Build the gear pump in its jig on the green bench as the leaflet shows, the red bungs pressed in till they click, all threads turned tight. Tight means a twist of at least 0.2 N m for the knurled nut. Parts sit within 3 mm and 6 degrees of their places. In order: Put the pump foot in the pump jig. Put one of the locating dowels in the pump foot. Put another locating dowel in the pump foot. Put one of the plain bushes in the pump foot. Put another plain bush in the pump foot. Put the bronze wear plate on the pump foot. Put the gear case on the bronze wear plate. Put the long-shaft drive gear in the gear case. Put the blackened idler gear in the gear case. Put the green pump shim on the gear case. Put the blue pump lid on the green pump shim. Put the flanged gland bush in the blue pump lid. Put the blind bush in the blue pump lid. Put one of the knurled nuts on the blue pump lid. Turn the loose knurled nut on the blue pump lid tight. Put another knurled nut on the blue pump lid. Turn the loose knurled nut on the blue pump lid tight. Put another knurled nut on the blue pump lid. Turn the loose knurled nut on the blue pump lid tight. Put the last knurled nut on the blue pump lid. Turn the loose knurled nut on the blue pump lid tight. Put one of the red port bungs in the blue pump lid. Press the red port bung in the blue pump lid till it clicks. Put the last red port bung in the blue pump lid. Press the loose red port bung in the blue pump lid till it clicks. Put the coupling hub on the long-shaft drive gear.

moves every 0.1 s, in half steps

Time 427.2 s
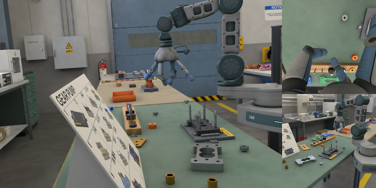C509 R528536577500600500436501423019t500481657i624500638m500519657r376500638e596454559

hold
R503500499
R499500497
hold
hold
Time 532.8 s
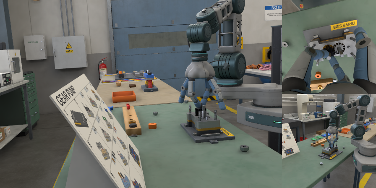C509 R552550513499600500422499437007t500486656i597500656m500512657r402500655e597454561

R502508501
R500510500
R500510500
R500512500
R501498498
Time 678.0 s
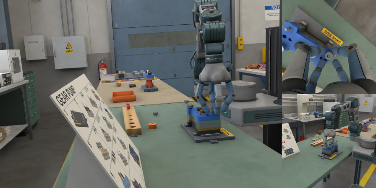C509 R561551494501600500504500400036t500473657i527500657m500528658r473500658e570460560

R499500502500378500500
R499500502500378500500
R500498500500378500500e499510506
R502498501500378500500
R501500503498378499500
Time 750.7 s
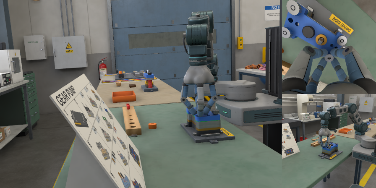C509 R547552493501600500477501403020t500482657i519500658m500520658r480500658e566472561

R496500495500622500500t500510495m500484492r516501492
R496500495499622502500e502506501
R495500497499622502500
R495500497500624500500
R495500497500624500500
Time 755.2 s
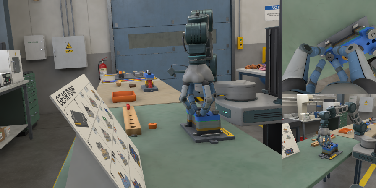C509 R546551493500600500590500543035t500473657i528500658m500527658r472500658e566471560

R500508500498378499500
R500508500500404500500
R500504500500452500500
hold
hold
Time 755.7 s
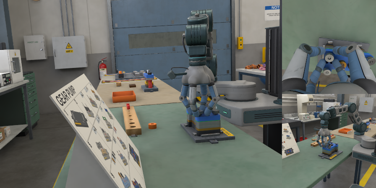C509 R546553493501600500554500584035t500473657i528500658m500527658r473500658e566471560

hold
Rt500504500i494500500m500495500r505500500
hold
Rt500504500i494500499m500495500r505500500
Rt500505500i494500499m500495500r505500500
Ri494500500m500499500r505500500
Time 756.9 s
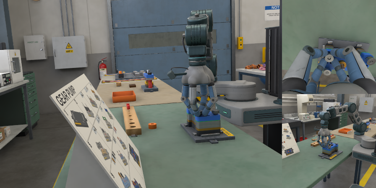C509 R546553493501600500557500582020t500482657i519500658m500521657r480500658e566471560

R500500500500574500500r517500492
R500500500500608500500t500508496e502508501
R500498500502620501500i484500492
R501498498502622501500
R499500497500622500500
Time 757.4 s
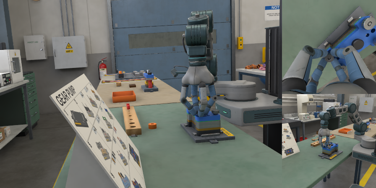C509 R546553493500600501600499509020t500482656i519500658m500521657r480500658e566472560

R499498497499622502500
R499498497500622500500e501506503
R499498497500622500500
R499498497500622500500
R499500495500622500500
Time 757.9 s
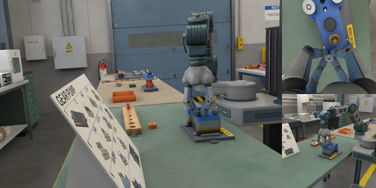C509 R547553493501600501542500409020t500482656i519500658m500521657r481500657e566472560

R499498495500622500500e500508500
R498498496499622502500
R498500496499622502500
R496498495500622500500
R496498495500622500500i483500491m501485493r516500492
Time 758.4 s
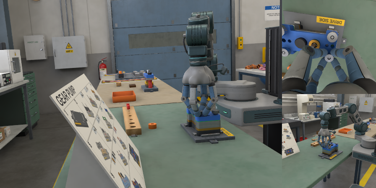C509 R547553493501600501437501422020t500481657i519500658m500520657r480500658e566473560

R496500495499622502500
R495498497499622502500e501504503
R495498497497622501500
R497498498498622499500
R497498498500622500500e501506503
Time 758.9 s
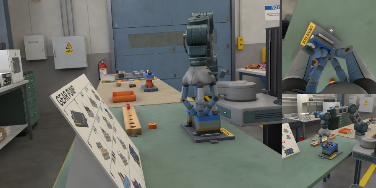C509 R547553493501600500402501522020t500481657i519500657m500520657r480500658e567473560

R496498500500622500500
R496498500499622502500
R496500500500622500500
R497498501500624500500e500506500
R497498501500622500500
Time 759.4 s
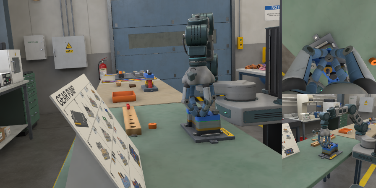C509 R547553493501600500466500594020t500482656i519500657m500520657r480500658e567474560

R497498501499596502500t500504498i492500496m500493497r509500496
R498498499500548500500t500499500i499500500m500499500r499500500
R498498499500514500500t500498500i502500500m500502500r498500500
Rt500496500i504500500m500504500r496500500
R500500500t500494500i508500499m500505499r494500499
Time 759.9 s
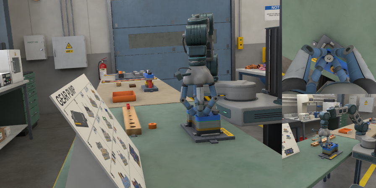C509 R546553493501600500509500600026t500478657i521500657m500524658r476500658e567475560

Ri507500500m500505499
Rt500496501i504500500m500503500r497500500
Rm500501500
R500496500500472500500
R500492500500426500500r501500500
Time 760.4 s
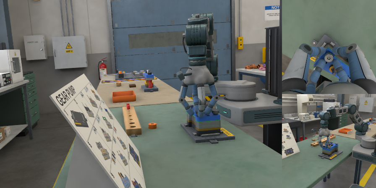C509 R546552493500600500494500600035t500473658i527500657m500528657r472500658e567474561

R500492500500392500500
R500496500500380500500e500498500
R500498500500378500500
R500498500500378500500
R500500500498378499500e499502502
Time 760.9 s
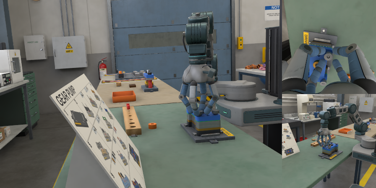C509 R546551492500600500409500541035t500473658i527500657m500528657r473500658e567473560

R500500500498378499500
R501500503500378500500
R500500500500378500500
R500500500500378500500
R500500500500380500500e502504501
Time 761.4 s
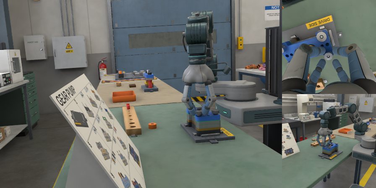C509 R546551493500600500423500436035t500473658i527500657m500528657r473500658e566472561

R500500500500380500500
R500500500500378500500
R500500500500378500500
R500500500500378500500
R500500500500378500500e502504501
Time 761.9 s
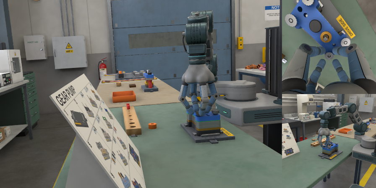C509 R546551493501600500524500403035t500473658i527500657m500528657r473500658e566472560

R500500500500378500500
R502500501500378500500
R500500500500378500500
R500500500500380500500
R500500500498380499500
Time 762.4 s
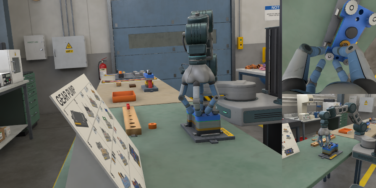C509 R546551493501600500598499478035t500473658i527500657m500528657r473500658e566472560

R500498500498378499500e501504503
R500500500499378502500
R500502500499378502500
R500508500500378500500
R500508500500406500500
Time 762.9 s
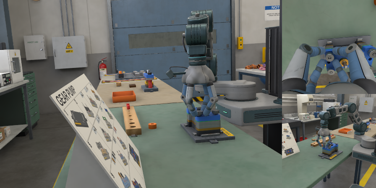C509 R546552493500600500564499577035t500473658i527500657m500528657r473500658e566471560

R501504503500452500500
R502500501
hold
hold
Rt500505500i495500500m500495500r506500500
hold
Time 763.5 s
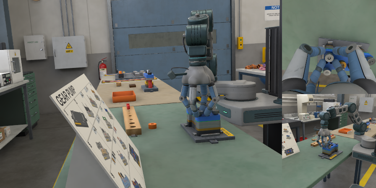C509 R546553493500600500554499584033t500474658i526500657m500526657r474500658e566471560

Rt500505500r506500500
Rt500505500i495500500m500495500r506500500
Rt500505500i495500500m500495500r503500500
Rt500505500i495500500m500501500r500500499
Rt500502499i497500499m500496499r505500498
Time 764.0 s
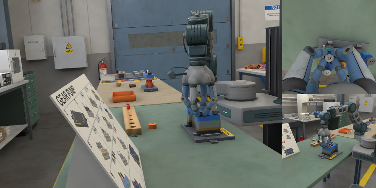C509 R546553493500600500555500584022t500481658i520500658m500523658r479500658e566471560

Rt500505497i492500496m500490496r512500495
R500500500t500507496i489500494m500486494r515500494
Rm500488494r513500494
R498500499500526500500
R500500500500574500500t500506497
R500500500500608500500r513500494e501506505
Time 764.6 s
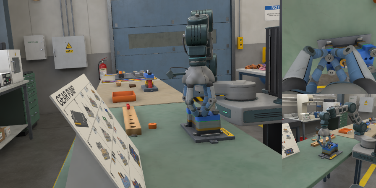C509 R546553493501600500580499560020t500482657i520500657m500521657r480500658e566471560

R500498500500620500500t500507496i487500493m500486493r515500493
R500498500500622500500t500508496i486500493m500485493r516500493
R498500499500622500500t500509496i485500493m500484493r517500492
R499498497500622500500t500509496i485500492e502508501
R499498497502622501500
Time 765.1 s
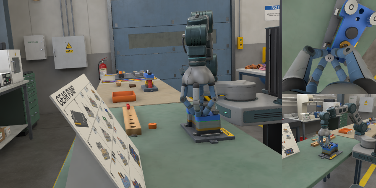C509 R546553493501600500589499455020t500482657i520500657m500521657r481500658e566472560

R499498497500622500500r516500492
R499500497500622500500
R499498497500624500500
R499498497500624500500
R498498496500622500500e500510500
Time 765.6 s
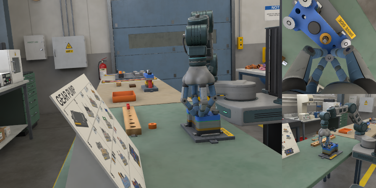C509 R547553493501600500499500400020t500482657i520500657m500520657r481500658e566472560

R498498496500622500500
R498498496500622500500
R498498496500622500500
R498498496499622502500
R498498496499622502500e503508502
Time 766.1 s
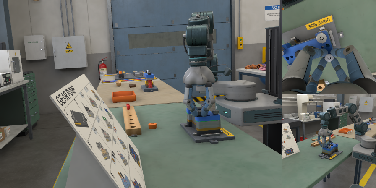C509 R547553493500600500410500457020t500481657i519500657m500520657r481500658e567473560

R496498495500622500500
R495498497500622500500
R495498497499622502500
R497498498499624502500
R496498500497624501500
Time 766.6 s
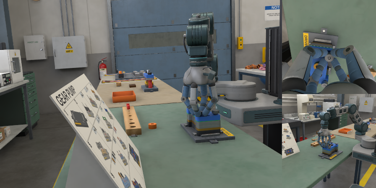C509 R547553493500600501422500562020t500482657i519500657m500520658r480500658e567474560

R496498500500622500500e499506502
R496498500500622500500
R496498500500622500500
R498498499499596502500t500503499i494500498m500494497r507500497
R498498499499550502500t500499500i502500500m500501500r499500500
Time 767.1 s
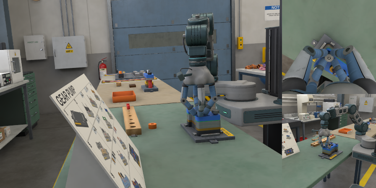C509 R546553493500600500507500600019t500482657i519500657m500520657r480500658e567474560

Rt500497500i503500500m500503500r497500500
Rt500495500i505500500m500504500r496500500
Rt500493500i507500500m500506499r493500499
Ri505500501
Rm500503500r496500499
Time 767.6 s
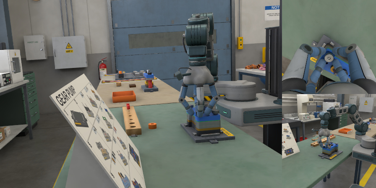C509 R546553493500600500510500600034t500474657i526500657m500527657r473500658e567474561

Rr499500499
R500498500500474500500i501500500r501500500
R500492500500426500500m500499500e500502500
R500490500500390500500e500502500
R499494502500380500500
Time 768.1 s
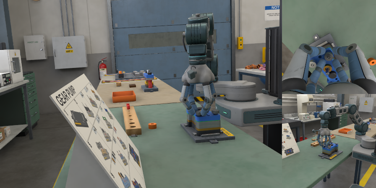C509 R546552493500600500464500593035t500473657i527500657m500527657r473500657e567474561

R500498500500378500500
R500502500500378500500
R500500500500378500500
R500498500500378500500e501504498
R500500500500378500500
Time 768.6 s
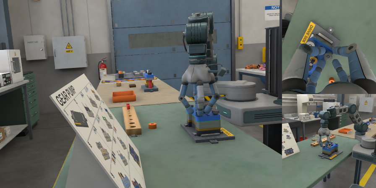C509 R546551493500600500400500509034t500473657i527500657m500527657r473500657e567473561

R500500500500380500500
R499500502500380500500
R500500500500378500500
R502500501500378500500e502504501
R500500500500378500500
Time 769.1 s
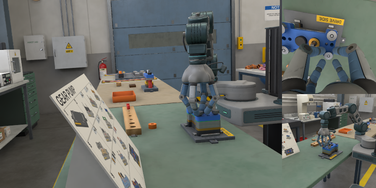C509 R546551493500600500457500410034t500473657i527500657m500527657r473500657e567473561

R499500502500378500500
R500500500500378500500
R500500500500378500500
R500500500500378500500
R500500500500378500500e499502497
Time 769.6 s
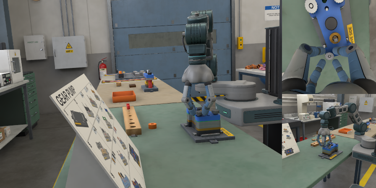C509 R546551493501600500563500422034t500473657i527500657m500527657r473500657e566472561

R501500498500380500500
R500498500500380500500
R500498500500378500500
R500500500500378500500e502500501
R502500501500378500500
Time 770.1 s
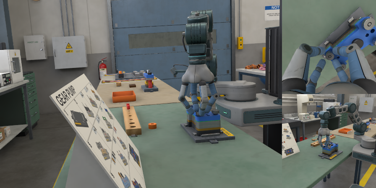C509 R546551493501600500599499511034t500473657i527500657m500527657r473500657e566471560

R502502501498378499500
R500508500498378499500
R498510499499406502500e503504499
R500504500499454502500e505508503
R501500503500488500500
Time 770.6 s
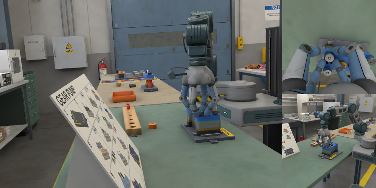C509 R546553493500600500555500583034t500473657i527500657m500527657r473500657e566472560

hold
R498500499
hold
Rt500505500i495500500m500495500r505500500
hold
Rt500505500r505500500
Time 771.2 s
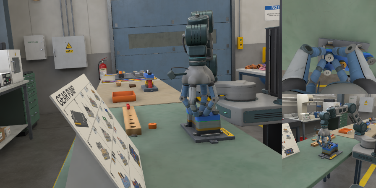C509 R546553493500600500555500583030t500476657i525500657m500525657r475500658e566472560

Rt500505500i495500500m500495500r505500500
Rt500505500i495500500m500500499r505500500
Rt500505500i495500500m500501500r501500500
Rt500501500i499500500m500497499r503500499
Rt500515491i476500486m500472486r526500485
Rt500527482i460500470m500456470r542500469
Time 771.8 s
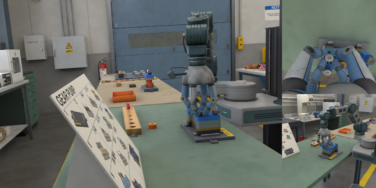C509 R546553493500600500555500583020t500482657i519500658m500521657r480500658e566472560

Rt500529480i458500467m500456467r544500466
R500498500500526500500t500527481
R500498500500572500500
R500498500500608500500t500528480i457500465m500455464r544500464
R500498500499620502500t500532477i453500458m500451458r548500457
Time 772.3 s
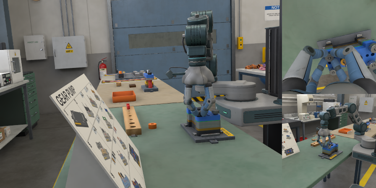C509 R546553493501600500586499551018t500484656i518500657m500520657r481500657e566472560

R501498498499622502500t500535473i450500451m500448451r551500450
R501498498500622500500t500536471i449500448m500447447r552500447e502506501
R501498498500622500500
R500498496500622500500r552500448
R500498496500622500500
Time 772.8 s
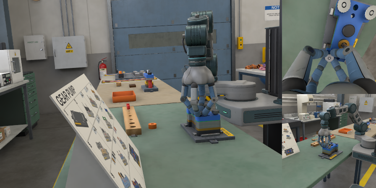C509 R546553493501600500583499445017t500484656i518500657m500520657r482500657e566472561

R500498496500622500500
R499498495502622501500e501506498
R499498495502620501500
R499498495499622502500
R497498494499622502500
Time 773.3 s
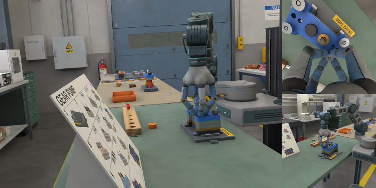C509 R547553493500600500488500401017t500483656i518500657m500520657r482500657e567473561

R496498495500622500500e498506496
R496498495500622500500
R496498495500608500500m500448449
R496498495500582500500
R495498497500564500500e498504499
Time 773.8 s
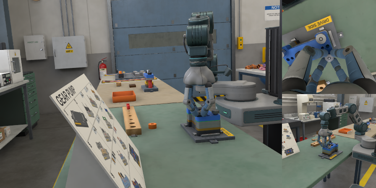C509 R547553493501600501411501455017t500483656i518500656m500520657r481500657e567473560

R495498497499556502500
R495498497499556502500
R495498497498556499500
R494498499498556499500
R494498499500556500500e500510500
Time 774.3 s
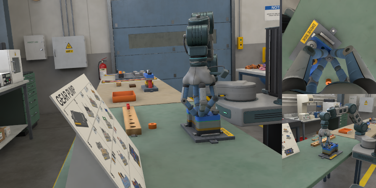C509 R547553493500600500400500504017t500483656i518500656m500520657r481500657e567473560

R494498499500556500500
R494498499500556500500
R494498499500558500500
R496498500500558500500
R496498500497550501500
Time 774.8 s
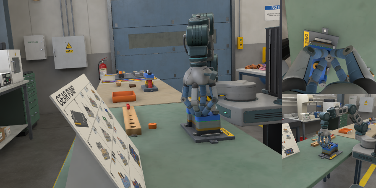C509 R547553493501600501414500552017t500483656i518500656m500520657r481500657e567475560

R496498500497536501500
R496498500500526500500
R496498500500522500500t500536472r552501447
R500500500500492500500
hold
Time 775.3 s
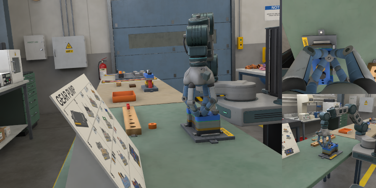C509 R547553493500600500425500567017t500483656i518500656m500520657r481500657e567474560

hold
hold
hold
R500500500498508499500
R500500500498512499500
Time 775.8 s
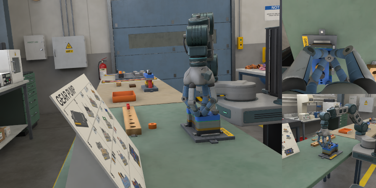C509 R547553493500600500423500564017t500484656i518500656m500520657r481500657e567474560

R500500500500510500500
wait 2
Rt500528481i457501464m500456465r544501464
Rt500510495i483500491m500482491r518500491
Rt500499500i501500500m500501500r499500500
Rt500497500i503500500m500503500r497500500
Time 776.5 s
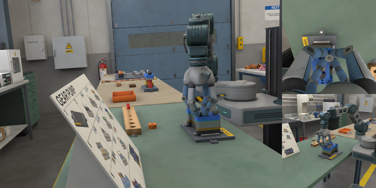C509 R547553493500600500425500566021t500482656i520500657m500522657r479500658e567474560

Rt500495500i505500500m500505500r495500500
Rt500493501i507500500m500506500r494500500
Rt500493501
Rt500496501m500502500
R500496500r499500500
